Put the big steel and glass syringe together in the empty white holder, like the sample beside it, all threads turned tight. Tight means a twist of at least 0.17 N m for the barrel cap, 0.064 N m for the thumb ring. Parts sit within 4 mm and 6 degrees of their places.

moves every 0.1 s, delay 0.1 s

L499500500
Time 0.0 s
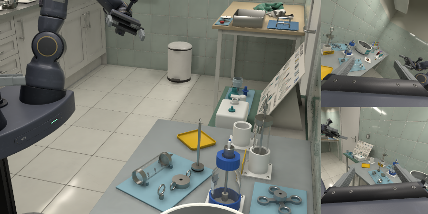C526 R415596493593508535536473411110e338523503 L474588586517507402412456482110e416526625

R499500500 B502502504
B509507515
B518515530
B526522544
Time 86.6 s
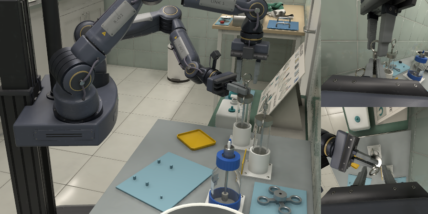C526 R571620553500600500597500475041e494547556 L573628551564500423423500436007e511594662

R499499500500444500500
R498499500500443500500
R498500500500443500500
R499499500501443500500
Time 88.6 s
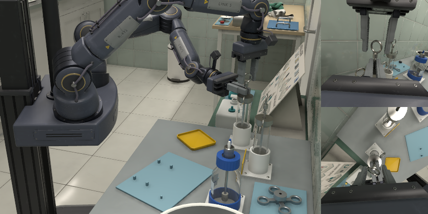C526 R572620552500600500424500435041e497548530 L573628551564500423423500436007e511594662

R498499501500463500500
R499499501500479500500
R499499500
hold
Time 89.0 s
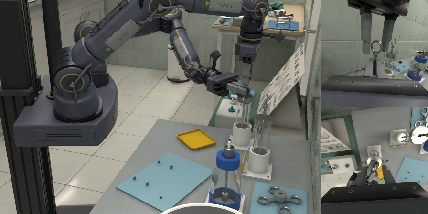C526 R571620552500600500468500405041e498549527 L573628551564500423423500436007e511594662

R499499500501500500460
hold
hold
hold
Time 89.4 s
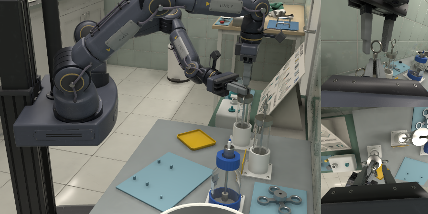C526 R572620552500600500469500405036e498549527 L573628551564500423423500436007e511594662

hold
hold
hold
hold
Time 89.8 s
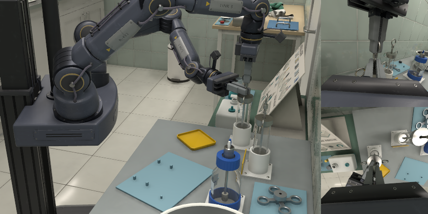C526 R572620552500600500469500405004e498549527 L573628551564500423423500436007e511594662

R498499500500514500500
R498499500500529500500
R498499500499543500500
R499500500499551500500e499498514
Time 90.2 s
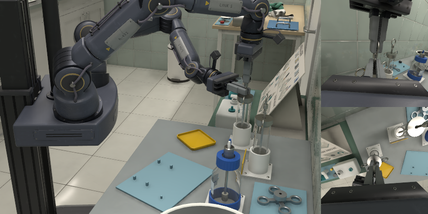C526 R571620552500600500444500417004e497548528 L573628551564500423423500436007e511594662

R499500500500555500500
R499500500500556500500
R499500500500555500500
R499499500500556500500
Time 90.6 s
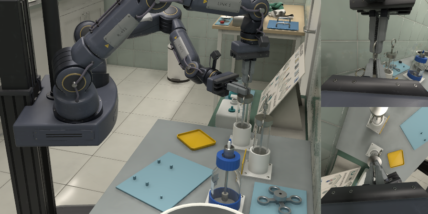C526 R571620552500600500402500481004e496547533 L573628551564500423423500436007e511594662

R499500500500556500500
R499500500500556500500
R499500500499557500500
R499500500500557500500
